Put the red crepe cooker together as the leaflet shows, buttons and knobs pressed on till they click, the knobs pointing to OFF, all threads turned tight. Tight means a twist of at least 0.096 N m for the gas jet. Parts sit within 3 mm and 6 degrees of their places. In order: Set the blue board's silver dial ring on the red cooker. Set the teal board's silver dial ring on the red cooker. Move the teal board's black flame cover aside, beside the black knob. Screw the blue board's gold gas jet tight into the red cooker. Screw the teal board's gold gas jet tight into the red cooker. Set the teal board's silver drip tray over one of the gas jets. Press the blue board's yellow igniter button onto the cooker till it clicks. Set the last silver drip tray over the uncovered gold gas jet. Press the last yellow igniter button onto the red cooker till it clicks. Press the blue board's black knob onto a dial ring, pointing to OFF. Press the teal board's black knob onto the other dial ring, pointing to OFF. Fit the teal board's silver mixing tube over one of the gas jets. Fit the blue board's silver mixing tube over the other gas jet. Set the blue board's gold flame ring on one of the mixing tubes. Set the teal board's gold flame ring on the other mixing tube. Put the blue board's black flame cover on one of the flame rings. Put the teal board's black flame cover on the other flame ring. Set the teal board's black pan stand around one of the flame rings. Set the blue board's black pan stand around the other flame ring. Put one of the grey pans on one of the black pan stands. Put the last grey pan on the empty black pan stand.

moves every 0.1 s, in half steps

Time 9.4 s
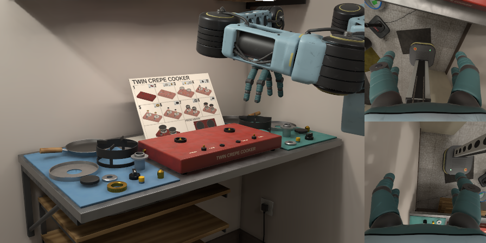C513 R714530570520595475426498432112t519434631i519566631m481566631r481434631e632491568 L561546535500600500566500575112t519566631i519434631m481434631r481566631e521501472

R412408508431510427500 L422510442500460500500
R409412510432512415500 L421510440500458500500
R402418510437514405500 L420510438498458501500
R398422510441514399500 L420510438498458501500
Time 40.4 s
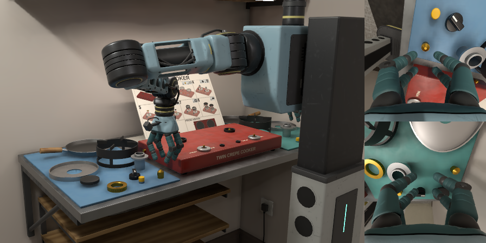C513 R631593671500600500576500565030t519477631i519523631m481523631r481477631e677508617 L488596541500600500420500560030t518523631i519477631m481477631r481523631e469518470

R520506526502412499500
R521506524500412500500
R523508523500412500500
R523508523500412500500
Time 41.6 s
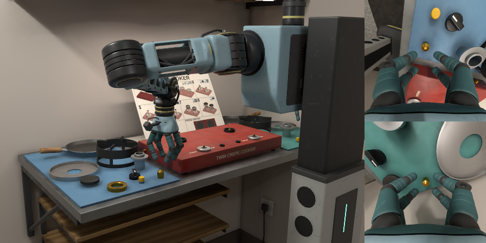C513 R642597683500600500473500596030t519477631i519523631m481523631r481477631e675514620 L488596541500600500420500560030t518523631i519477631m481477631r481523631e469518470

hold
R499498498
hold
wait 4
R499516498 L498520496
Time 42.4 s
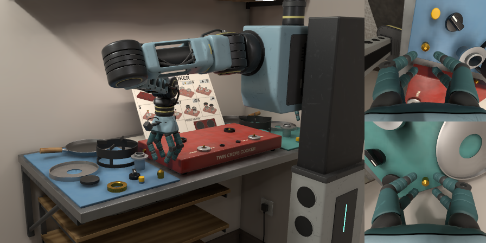C513 R642597683500600500473500596030t519477631i519523631m481523631r481477631e675515620 L488596541500600500420500560030t518523631i519477631m481477631r481523631e469518470

R499532498501500502500 L498538496
R499544498 L498550496
R501544497 L499550498
R501538497 L498544496
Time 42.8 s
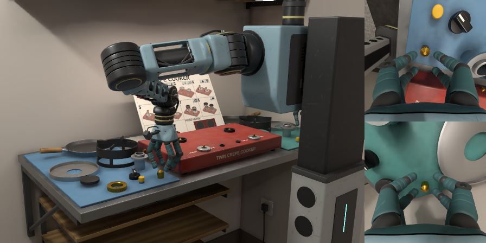C513 R641604684499600500473500596030t519477631i519523631m481523631r481477631e674518621 L488604541500600500420500560030t518523631i519477631m481477631r481523631e468520472

R500528496t500506500i500494500m500494500r500506500 L501534497t500494500i500506500m500506500r500494500
R500518496t500503500i500498500m500498500r500502500 L498522496t500497499i500503499m500503499r500497499
Rt500508498i500489497m500489497r500511497 Lt500492497i500512496m500512496r500488496
R499504498t500505500i500495500m500495500r500505500 L499506498t500495500i500505500m500505500r500495500
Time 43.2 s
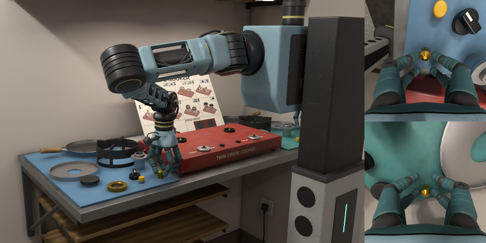C513 R642608683500600500473500596018t519483630i519517630m481517630r481483630e673520621 L488607541500600500420500560018t518518630i519483630m481484630r481516630e468521474

Lt500497501
Rt500503501i500498501m500503501r500497501 Lt500504502i500497502m500501502r500499502
Rt500501500i500500501m500499500r500501500 Lt500501500i500501500
Rt500507497i500490496m500488496r500512496 Lt500492497i500511496m500510496r500490496
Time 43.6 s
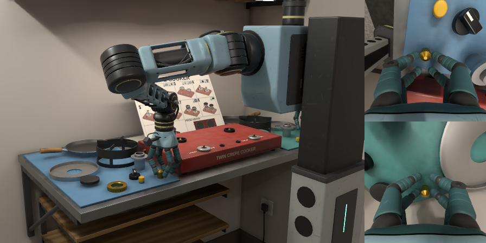C513 R641608684500600500473500596012t519486631i519514631m481517631r481482631e673520621 L488608541500600500420500560019t518519631i519483631m481486631r481514631e468522474

R501498497t500514493i500479490m500476490r500524490 Lt500483493i500522490m500520490r500480490
Rt500517492i500475487m500472486r500528486 Lt500481492i500527486m500524486r500476486
Rt500511494i500482490 Lm500517490r500483490
Rt500504498i500493496m500482492r500518492 Lm500516491r500484491
R498494496t500497501i500503501m500492497r500509497 L499496498i500527486
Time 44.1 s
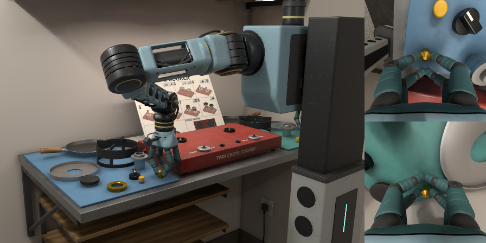C513 R642608683500600500473500596000t519493628i519504627m481515631r481485631e673520621 L488608541500600500420500560014t518515630i519485631m481495627r481505627e468522474

R493474494t500494503i500507503m500496499r500504499 L499486498
R483452490t500495502 L499472498
R458432476t499500500i500501500m500491497r500509497 L501454502
R433424463t500508496i500488494m500480492r500519492 L503438507
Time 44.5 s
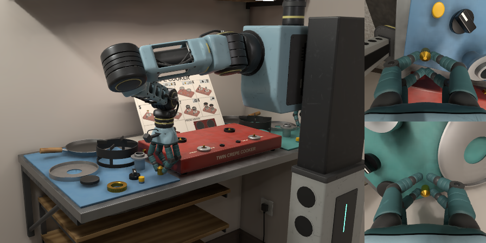C513 R639602682499600501473499596005t519489630i519510629m481516631r481484631e674517620 L488604542500600500420500560014t518515630i519485631m481495627r481505627e468521473

R409428449t500514493i500480488m500472486r500527486 L506432519
R394436442i500482490m500473486 L509432533
R383448436t500507497i500489494m500477489r500523489 L514440550
R378456436t499500500i500499499m500487494r500514494 L518450564e473494570
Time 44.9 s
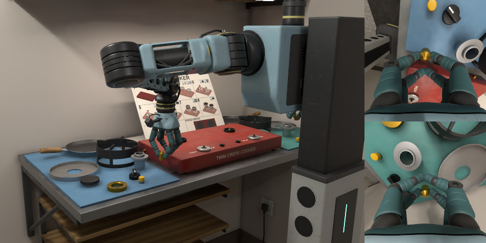C513 R623591674500600501473499596000t519493627i519504626m481515631r481485631e674515620 L489593546500600500420500560014t518515630i519485631m481495627r481505627e467519475

R377462434t500494502i500508503m500496498r500504498 L521462576
R377468432t500494502i500508503e461558531 L521470582
R375472433e448564537 L524474585
R374476431t500504499i500494498m500486495r500514495 L525476587
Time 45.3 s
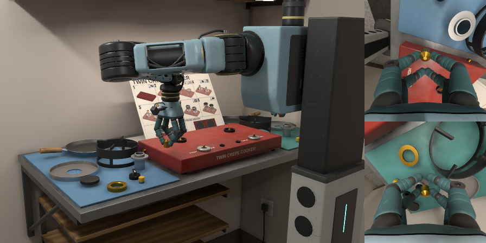C513 R603586663500600501473499596007t519488629i519511629m481516631r481484631e669523625 L493587560500600499420500560014t518515630i519485631m481495627r481505627e462519491

R374478431t500512495i500483491m500476489r500524489 L526478589
R374482431t500515494i500479489m500473487r500527487 L526480589
R374484431t500510495i500485492 L524482590
R372486432t500503498i500494497m500482492r500518492 L525484587
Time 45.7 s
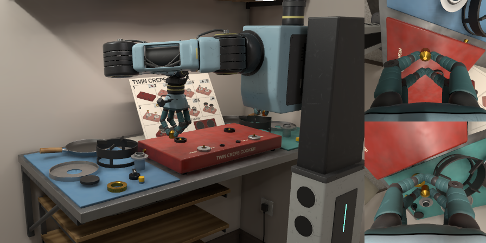C513 R582583652500600500473500596000t519493628i519504626m481515631r481485631e656535631 L497584575500600499420501560014t518515630i519485631m481495627r481505627e462519508

R374488431t500497501i500504502m500492497r500509497 L523486588
R374490431t500494502i500508503m500496499r500504499e379534526 L525490587
R374494431i500508503e378516525 L524496583
R379500433t500499500i500501500m500491497r500509497e384496522 L522502575
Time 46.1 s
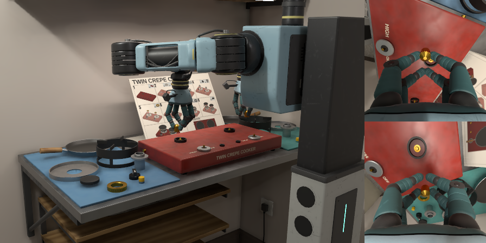C513 R561582641500600500473500596005t519488629i519510629m481516631r481484631e636542635 L500583590500600499420501560013t518515630i519485631m481495627r481505627e465519523

R396506442t500508497i500488495m500481492r500519492e400494514 L517506562
R418512454t500514493i500479489m500473486r500527486 L513506547
R448510469t500512494m500473486 L510504528
Rt500507497i500490494m500477489r500523489 L505502513
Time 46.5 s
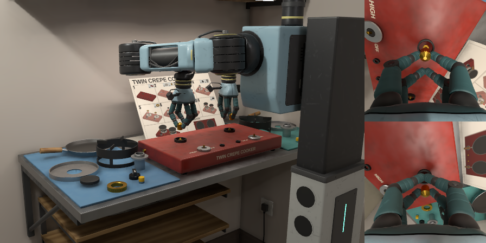C513 R546583633500600500473500596000t519493627i519504626m481515631r481485631e622542637 L503583599500600499420501560013t518515630i519485631m481495627r481505627e468520531

R492502492t500500501i500499500m500486495r500513495
Rt500494503i500509503m500496499r500504499
Rt500494502
Rm500495498
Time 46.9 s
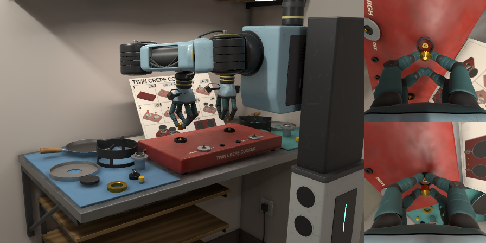C513 R545584632500600500473500596005t519489630i519509628m481516631r481484631e621542637 L503584600500600500420500560013t518515630i519485631m481495627r481505627e468520532

Rt500505498i500494497m500485494r500514494
Rt500513494i500482491m500476488r500524488
R502498499t500515493i500479489m500473486r500527486
Rt500510495i500485492
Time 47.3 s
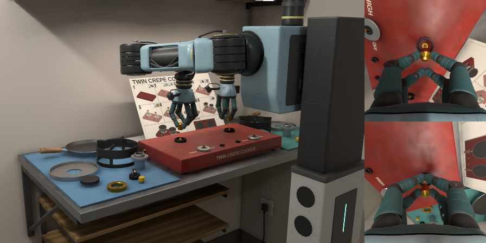C513 R545584632500600500473500596000t519493627i519504626m481515631r481485631e621542637 L503584600500600500420500560013t518515630i519485631m481495627r481505627e468520532

Rt500503499i500495498m500482492r500518492
Rt500496502i500504502m500492497r500508497
Rt500493503i500509504m500496499r500504499
Ri500508503
Rt500499500i500501500m500491497r500509497
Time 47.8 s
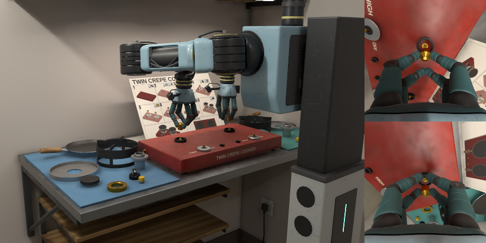C513 R545583633500600500473500596007t519488630i519510629m481516631r481484631e621542637 L503584600500600500420500560013t518515630i519485631m481495627r481505627e468520532

Rt500509496i500488494m500481492r500519492
Rt500515492i500479488m500473486r500527486
Rt500513494i500482490m500473486
Rt500507496i500489494m500476488r500524488
Rt500501500i500499500m500485494r500514494
Rt500494503i500508504m500496499r500504499
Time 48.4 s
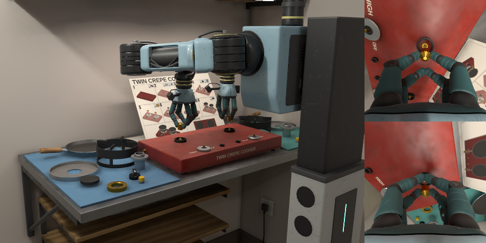C513 R545583633500600500473500596000t519493627i519504626m481515631r481485631e621542637 L503584600500600500420500560013t518515630i519485631m481495627r481505627e468520532

Rt500494503i500509504
Ri500507503
Rt500503499i500495498m500487495r500513495
Rt500512494i500483491m500477489r500523489
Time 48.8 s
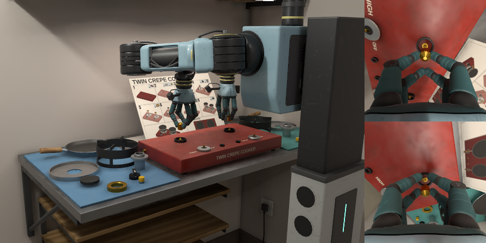C513 R545583633500600500473500596007t519488630i519511629m481516631r481484631e621542637 L503584600500600500420500560013t518515630i519485631m481495627r481505627e468520532

Rt500515493i500479488m500473486r500527486
R501506497t500510495i500484491 L501504497
R500520496t500504498i500493496m500480490r500520491 L500520496t500484494
R500534496t500498501i500502501m500489496r500510496 L500534496
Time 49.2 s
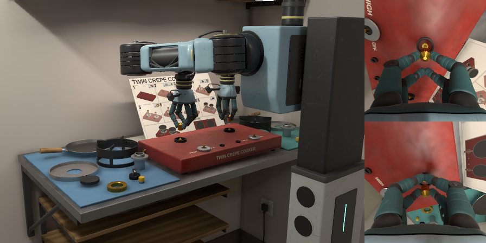C513 R545585632500600500473500596000t519493627i519504626m481515631r481485631e621542636 L503585600500600500420500560014t518515630i519485631m481495627r481505627e468520532

R500542496t500493503i500509504m500496499r500504499 L500542496
R501540497 L499540498
R501534497t500498501i500504502m500493498r500507498 L500534496
R501524497t500507497i500490496m500483493r500518493 L501524497
